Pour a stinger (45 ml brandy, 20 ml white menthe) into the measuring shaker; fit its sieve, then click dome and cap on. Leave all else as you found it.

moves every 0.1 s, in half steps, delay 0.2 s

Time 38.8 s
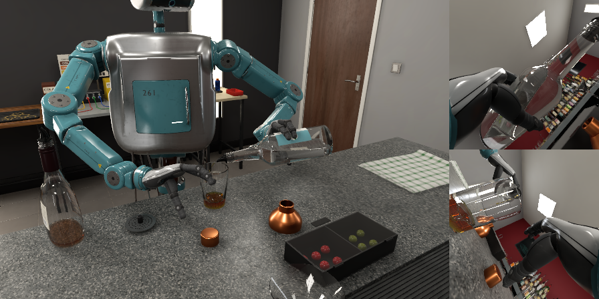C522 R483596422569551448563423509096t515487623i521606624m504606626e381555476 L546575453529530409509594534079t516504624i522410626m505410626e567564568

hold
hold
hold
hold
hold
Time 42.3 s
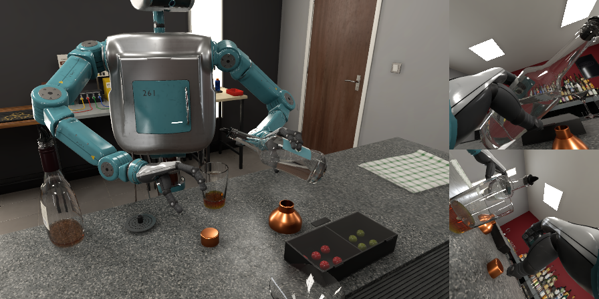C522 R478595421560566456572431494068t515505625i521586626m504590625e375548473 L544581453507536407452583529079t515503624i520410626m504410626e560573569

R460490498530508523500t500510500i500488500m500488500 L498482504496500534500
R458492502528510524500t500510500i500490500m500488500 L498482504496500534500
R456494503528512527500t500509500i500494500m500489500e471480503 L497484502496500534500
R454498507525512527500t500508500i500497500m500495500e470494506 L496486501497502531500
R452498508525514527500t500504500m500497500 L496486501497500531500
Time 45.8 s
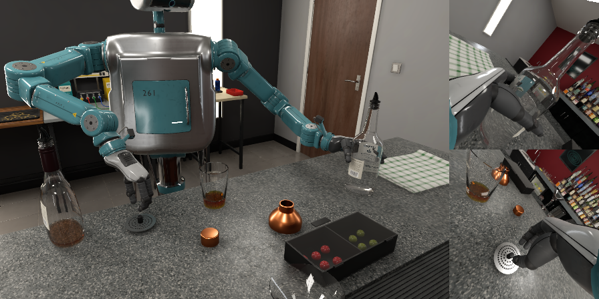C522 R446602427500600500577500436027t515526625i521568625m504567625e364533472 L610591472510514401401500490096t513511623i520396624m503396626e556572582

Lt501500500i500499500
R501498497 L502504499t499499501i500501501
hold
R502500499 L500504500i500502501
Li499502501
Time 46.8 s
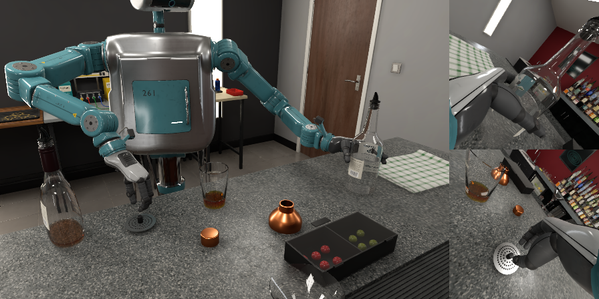C522 R446603427500600500577500436027t515526625i521568625m504567625e364533472 L610592472510514402401500490096t515513623i521394624m504394625e556573582

R499544503499502498500t500503500i500497500m500497500 L492480578t500497501i500503501m500502500
R499540503t500506500i500495500m500495500 L490480574502504496500t500492502i501508501m500508500
R500528500500500500500i500495500m500495500 L485484560503510493500t500489502i501513501m500512500
R502516499t500505500i500495500m500495500 L479490548507518488500t500488501i500511500m500512500
Rt500505500i500495500m500495500 L475494538512524485500t500489500i500509499m500512500
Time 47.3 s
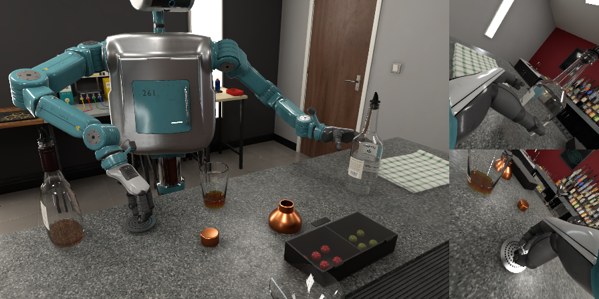C522 R446612427500600500577500436020t515529625i521565625m504564625e366539473 L607588489508516402400502492092t515508624i521402626m504399625e551568596

Rt500505500i500495500m500495500 L471498532513528484500t500491499i500510499m500512500
Rt500505500i500495500m500494500 L470500527515528483500t500491500i500504500m500506500
Rt500505500i500495500m500494500 L470502523514530481500t500497500i500505500m500505500
Rt500502499i500499499m500499499 L469500518514530481500t500496500i500502500m500503500
Rt500506498i500497499m500499499 L468502514514530481500
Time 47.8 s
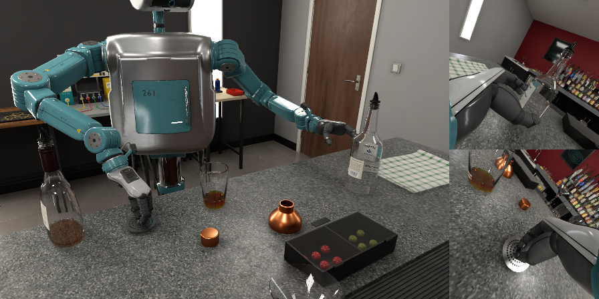C522 R446613427500600500577500436008t515535625i521558626m504557626e366540473 L599587498489527404402515516062t515492625i521416625m504415625e541568605

Rt501510496i500495498m500498498 L466500506514530481500t500497500
Rt501511496i500493497 L466500499513530479500i500503500m500502500
R500498500t500508497i499494498 L464498490513532479500t500499500i500501500m500501500
R499484498t500507498m501497498 L463498481510530479500
R500466500i499495499e495474496 L463498474510530479500i500499500m500499500e525494491
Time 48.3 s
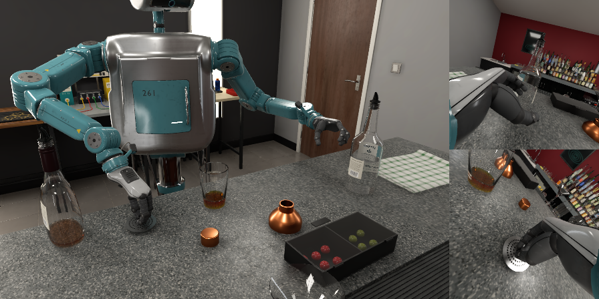C522 R446613427500600500577500436005t516537624i522557625m504557625e366540473 L590588501470542414415529544055t515489625i521419625m504419625e534574604

R503450501 L462498465507530478500e532492486
R507442503m500497499 L461496456506530477500e534494479
R526434509 L458496448506530477500
R544430519 L458496441506530477500
R561428527 L459496436503530476500
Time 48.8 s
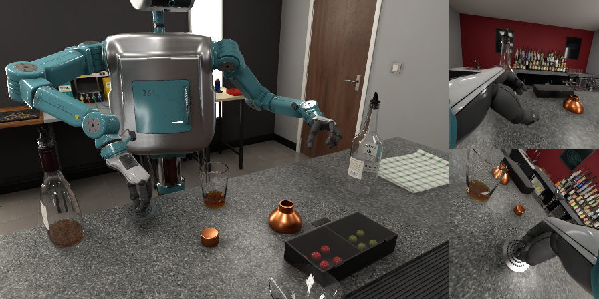C522 R448600428500600500577500436006t515536624i521557626m504557625e365532472 L578588491458557429440541569055t515488625i521419625m504418625e542573599

R568428529 L461496430503528476500
R573432533 L459496428503528476500
R574436535e558458493 L461496430505528475500
R578440537 L462494432505528475500
R579444539 L462494432505528475500e556468436
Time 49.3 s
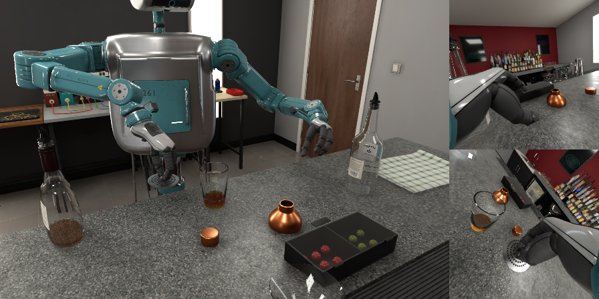C522 R464584435500600500577500436006t515536624i521557626m504557625e374525469 L568587475455568442468548581055t515488625i521419625m504418625e552572589

R584454540 L463494433508528476500e555462432
R586464539 L465494437509528474500e550460428
R580480538 L466494438511528476500e545458424
R567494532e563510508 L467494440511526476500
R545510520e540532507 L469494443512526475500e519474456
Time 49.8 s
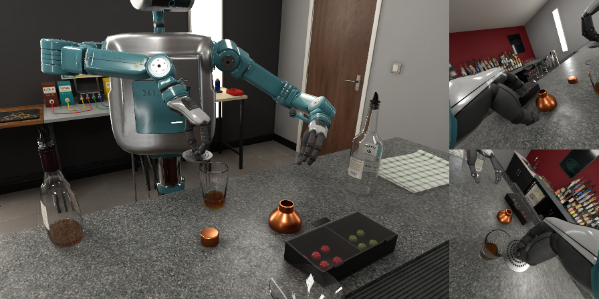C522 R488571446500600500577500436006t515536624i521557626m504557625e396516470 L557587456460583461505545589055t515488625i521419625m504418625e569561567

R524520511e521540503 L471494445512526475500e514476416
R509516503 L471494445514526474500
L473494448514524474500
L472496451513524477500
L472498451513524477500
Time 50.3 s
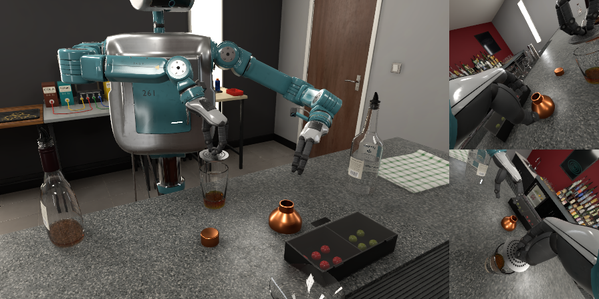C522 R494574449500600500577500436006t515536624i521557626m504557625e403522471 L550586443474594480535529589055t515488625i521419625m504418625e571556544

L471502450514524474500
L471506450514524474500
L473514453513522477500
L478522460510520479500
L484530472507514486500
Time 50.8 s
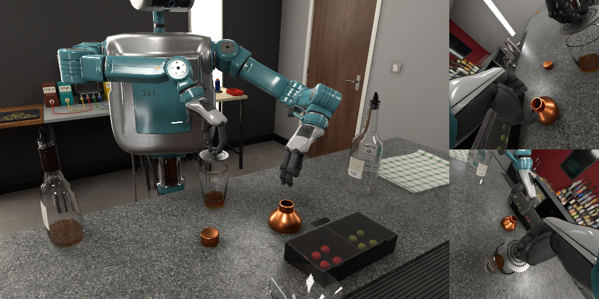C522 R494574449500600500577500436006t515536624i521557626m504557625e402522471 L543588431493600496558507581055t515488625i521419625m504418625e563555520

L490532485504508492500
L496522493
L499506498499500498500
hold
hold
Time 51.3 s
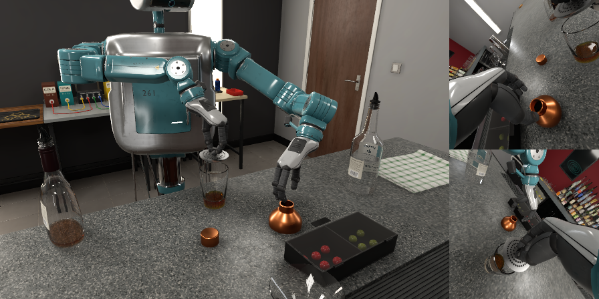C522 R494574449500600500577500436006t515536624i521557626m504557625e402522471 L541594427500600500564500577055t515488625i521419625m504418625e558555513

hold
hold
hold
Rt502507498 L502498499
hold
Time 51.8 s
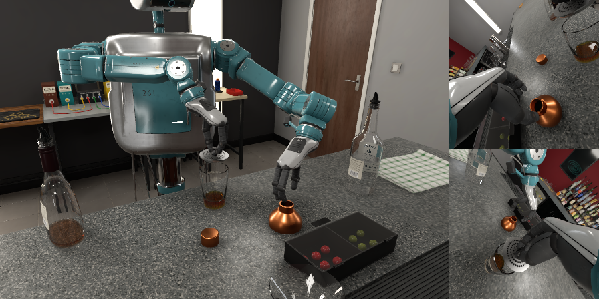C522 R494574449500600500577500436006t515536624i521557626m504557625e402522471 L541594427500600500564500577055t515488625i521419625m504418625e558555513

hold
hold
R498508501499500498500
R498518504497500495500
R497528507497500492500
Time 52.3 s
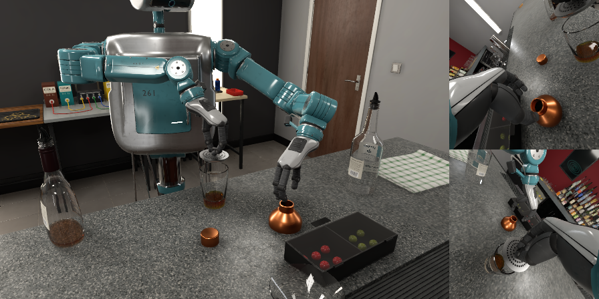C522 R494575449501600500577499436006t516536624i521557626m504557625e402523471 L541594427500600500564500577055t515488625i521419625m504418625e558555513

R498532504498500494500
R499530503498500497500
R498522501
R500518500
R500516500
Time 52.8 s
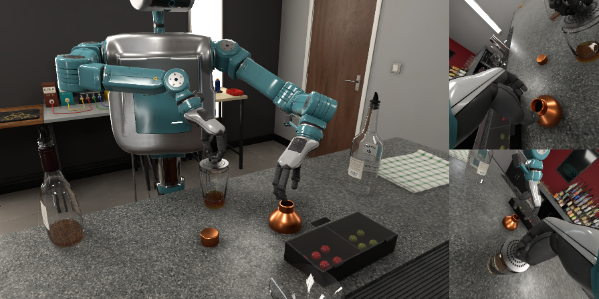C522 R494582450505600497577495436006t516536624i521557626m504557625e400528470 L541594427500600500564500577055t515488625i521419625m504418625e558555513

hold
hold
R500500500
hold
Rt500505498i500496498m500498499 L500502500
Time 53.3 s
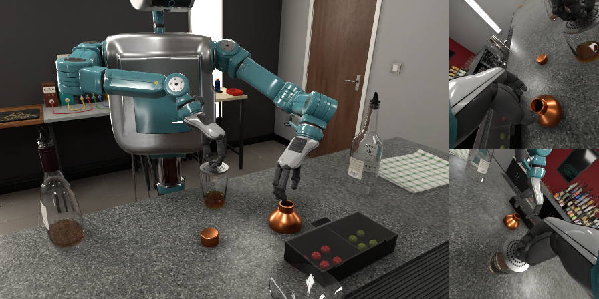C522 R494584450505600497577495436006t516536624i521557626m504557625e400529471 L541594427500600500564500577055t515488625i521419625m504418625e558555513

R500502500t500502500i500499500m500499500 L499512503
Rt500499500i500501500m500501500 L499524503
R500502500t500499500i500502500m500502500 L501538502
Rt500498500i500502500m500502500 L501546502t500497500i500503500m500503500
Rt500497500i500503500m500503500 L500540500t500495500i500505500m500505500
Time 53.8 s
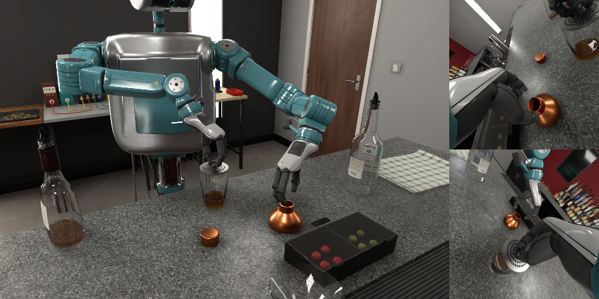C522 R494584450505600497577495436008t516535624i521558626m504558626e400529471 L541597427500600500564500577055t515488625i521419625m504418625e558556514

R500498500 L500530500i500505500m500505500
R500484500t500491500i500508500m500508500 L500516500t500496500i500505500m500505500
R500466500t500486500i500512500m500512500 Lt500496500i500505500m500505500
R494458499t500483500i500516500m500516500 Lt500496500i500505500m500505500
R487460499502498499500t500483500i500517500m500517500 Lt500496500i500505500m500505500
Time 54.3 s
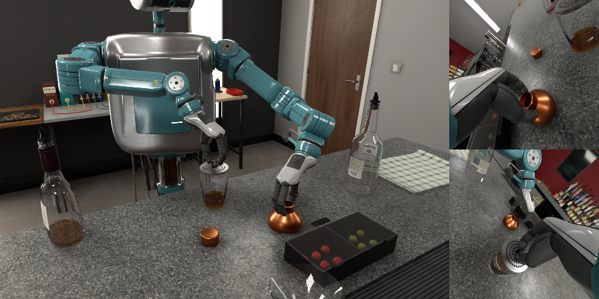C522 R494582450505600497577495436020t515529624i521564626m504564625e400529471 L541605427500600500564500577044t515483625i521425625m504424625e556559514

R462474494502496499500t500482500i500518500m500518500 Lt500495500i500504500m500505500
R435490488502494499500t500482500i500518500m500518500e431486491 Lt500495500i500505500m500505500
R409504486503494501500t500486500i500514500m500514500 Lt500498500i500499500m500505500
R393512487503492501500 Lt500500499i500499500m500506500
R388520491503490501500 Lt500490498i500506499m500503499
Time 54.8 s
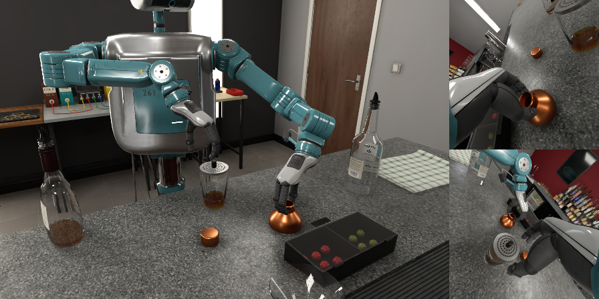C522 R484575448505600498579494438074t515502625i521591626m504591626e391524469 L541605427500600500564500577033t515479625i521430626m504431626e556559514

R387522493502490503500 Lt502474493i499517496m500508497
R389526500502490506500 Lt503467490i499520494m501510496
R391528503502490506500e405500527 L500498500m501511496
R395530505502492506500e411502533 L500482500t503468489i500520493m501512495
R402528508501494504500e421504536 L498462501t503467489i500521493m500513495
